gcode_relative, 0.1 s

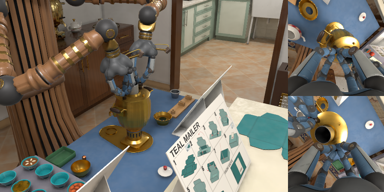R 641 -77 1005, 0 26 -97, 12 -96 -26, 7, tips 0 -13 176, 16 -3 178, 5 13 177, -15 4 177. L 640 57 1013, 0 -26 -97, 99 -15 4, 12, tips 0 16 178, 14 0 178, 1 -16 178, -15 0 178. Base. Camera 1306 -899 1504, -50 74 -45, 83 55 -2

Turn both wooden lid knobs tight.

T1 G91 G1 X0.0 Y0.0 Z0.0 A0.0 B0.0 C0.0 S0.0
T2 G91 G1 X-0.4 Y0.2 Z0.0 A0.4 B2.7 C10.1 S12.6
T2 M100 (index) 1.2 0.1 0.7
